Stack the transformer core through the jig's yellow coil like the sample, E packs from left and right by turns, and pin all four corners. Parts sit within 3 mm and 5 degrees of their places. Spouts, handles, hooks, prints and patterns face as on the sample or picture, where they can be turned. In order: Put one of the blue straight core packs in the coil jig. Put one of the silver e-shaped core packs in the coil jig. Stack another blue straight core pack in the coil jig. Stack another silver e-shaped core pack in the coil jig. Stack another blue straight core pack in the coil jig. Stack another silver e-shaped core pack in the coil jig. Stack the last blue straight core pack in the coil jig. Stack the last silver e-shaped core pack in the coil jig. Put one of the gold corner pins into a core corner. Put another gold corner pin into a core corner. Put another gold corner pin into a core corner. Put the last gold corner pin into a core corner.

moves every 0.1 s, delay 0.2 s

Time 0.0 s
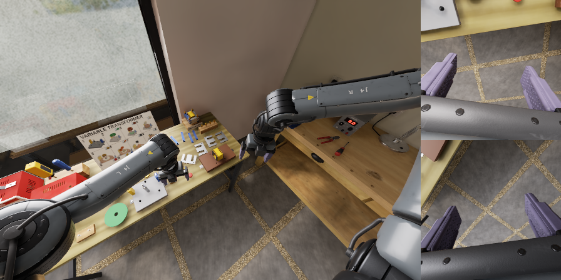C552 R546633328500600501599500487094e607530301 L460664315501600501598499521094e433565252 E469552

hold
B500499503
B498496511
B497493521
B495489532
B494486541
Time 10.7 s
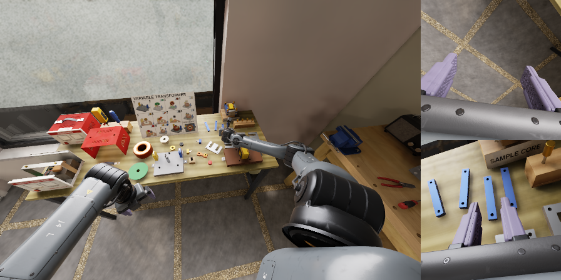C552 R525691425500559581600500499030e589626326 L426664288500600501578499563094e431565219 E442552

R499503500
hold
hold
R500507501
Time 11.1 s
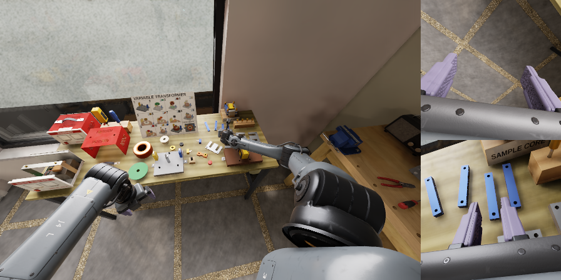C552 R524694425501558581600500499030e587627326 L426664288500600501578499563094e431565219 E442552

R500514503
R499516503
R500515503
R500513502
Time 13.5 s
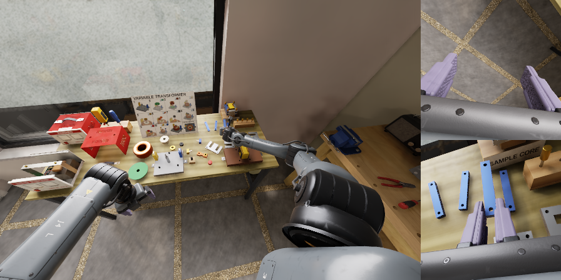C552 R529684422500559581600500500016e599621324 L426664288500600501578499563094e431565219 E442552

R531487462501497500500
R533494461500498500500
R533497462500498500500
R533499461501498500500e531486465
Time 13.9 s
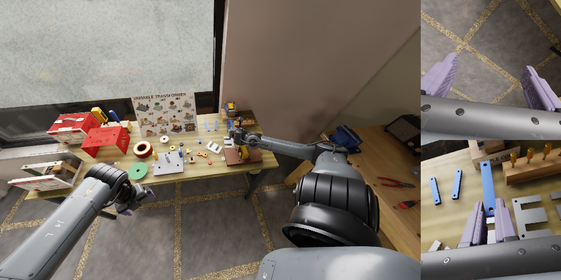C552 R541676406496559581600500505016e618611315 L426664288500600501578499563094e431565219 E442552

R533501461501498500500e527501450
R533502461500498500500e523510438
R531503462500497500500e517512433
R528504463501497500500e509513430
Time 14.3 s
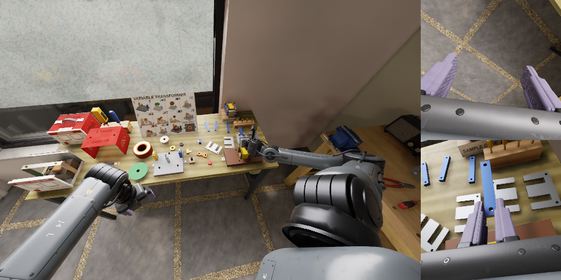C552 R556676388493559580600500509016e630610293 L426664288500600501578499563094e431565219 E442552

R523510463501498500500e500516430
R517516465500498500500e491519435
R505524473500498500500e483523452
R494528483e483521476
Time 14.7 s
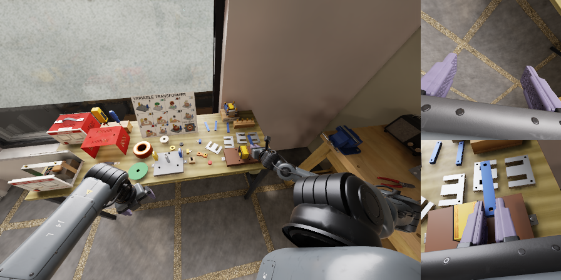C552 R568679372490559580599500512016e631616263 L426664288500600501578499563094e431565219 E442552

R490524493
R494517499
R498508500
hold
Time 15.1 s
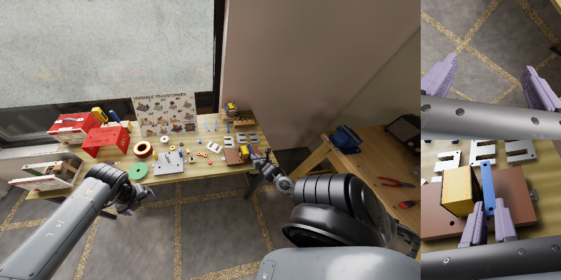C552 R566689365489559580599500514016e626623257 L426664288500600501578499563094e431565219 E442552

R500500500
hold
R499501500
R497505501
R495510501
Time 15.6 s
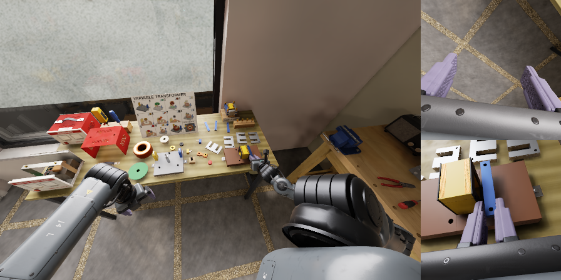C552 R566691365489559580599500514016e625624257 L426664288500600501578499563094e431565219 E442552

R495510501
R497509500500501500510
R499505500
hold
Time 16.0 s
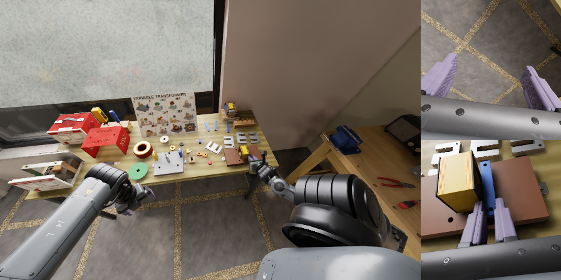C552 R564695365489559580599500514016e622627258 L426664288500600501578499563094e431565219 E442552

hold
hold
hold
R501492495
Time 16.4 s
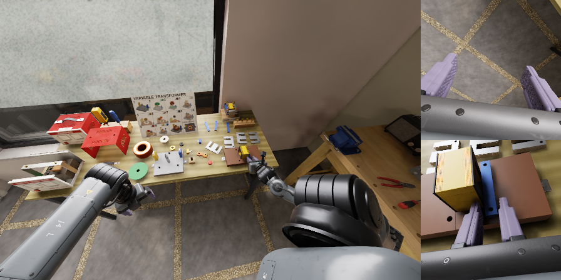C552 R564696365489559580599500513026e622628258 L426664288500600501578499563094e431565219 E442552

R500482491500499500500
R493472491500496500500
R484466495499492499500
R473471503497487498500
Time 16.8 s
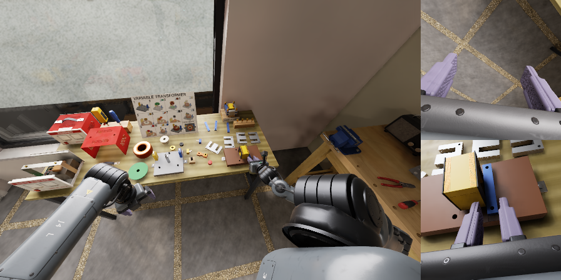C552 R564691363488559580599500514026e624625256 L426664288500600501578499563094e431565219 E442552

R465481510497484498500e506496525
R462489515497483498500e497507526
R461495515497483498500e497505536
R462498517497483498500e497500546
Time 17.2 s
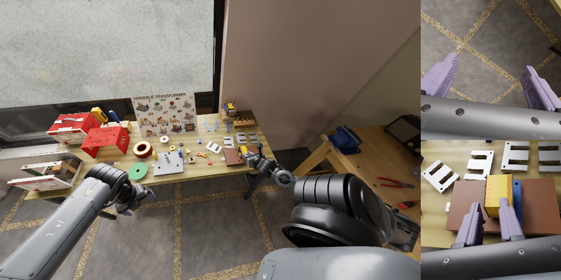C552 R548679366472563573593498538026e628621266 L426664288500600501578499563094e431565219 E442552

R463499518496483498500e494498550
R463500517496483498500
R463502516496483499500
R464504516496483499500
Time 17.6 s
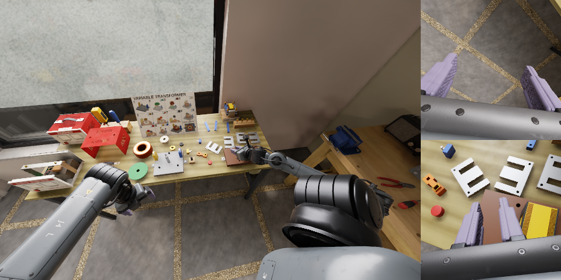C552 R532679373457567560580497560026e625620288 L426664288500600501578499563094e431565219 E442552

R465507515497484498500
R467513514497485498500
R470519513497486498500
R477525511498489499500
